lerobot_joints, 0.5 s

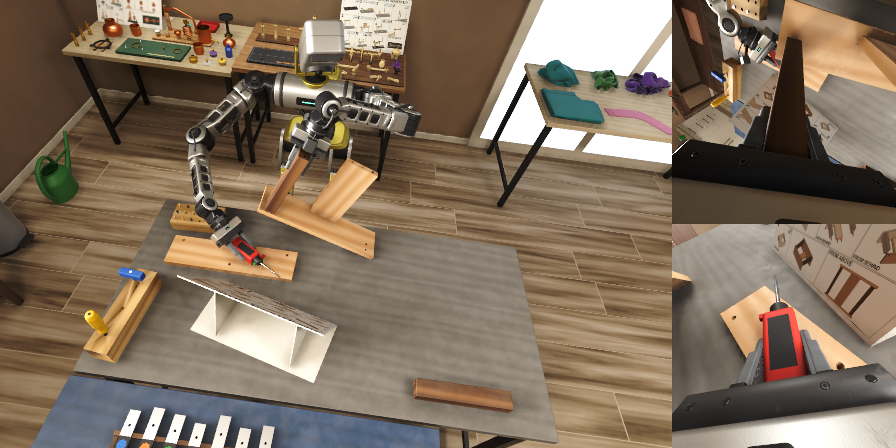R joints 60 38 -74 64 127 -37 110, 619 -139 808, 43 75 -50, 86 -50 0, 42. L joints 113 25 -80 85 99 -81 70, 512 15 1139, 37 -37 -85, -2 91 -41, 36. Torso joints 345. Base. Camera 1331 177 1921, -63 -2 -78, -12 99 8
{"right_j1.pos": 60.4, "right_j2.pos": 38.5, "right_j3.pos": -73.7, "right_j4.pos": 63.9, "right_j5.pos": 126.8, "right_j6.pos": -37.2, "right_j7.pos": 110.4, "right_grip.pos": 38, "left_j1.pos": 112.5, "left_j2.pos": 24.5, "left_j3.pos": -79.7, "left_j4.pos": 84.6, "left_j5.pos": 99.0, "left_j6.pos": -80.8, "left_j7.pos": 70.5, "left_grip.pos": 33, "t1.pos": 345.3, "forward.pos": 0.0, "left.pos": 0.0, "turn_left.pos": 0.0}

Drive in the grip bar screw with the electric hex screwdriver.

{"right_j1.pos": 60.5, "right_j2.pos": 38.7, "right_j3.pos": -73.8, "right_j4.pos": 64.3, "right_j5.pos": 126.8, "right_j6.pos": -37.2, "right_j7.pos": 110.6, "right_grip.pos": 29, "left_j1.pos": 111.1, "left_j2.pos": 4.7, "left_j3.pos": -89.6, "left_j4.pos": 75.2, "left_j5.pos": 92.2, "left_j6.pos": -80.9, "left_j7.pos": 74.4, "left_grip.pos": 0, "t1.pos": 344.8, "forward.pos": 0.0, "left.pos": 0.0, "turn_left.pos": 0.0}
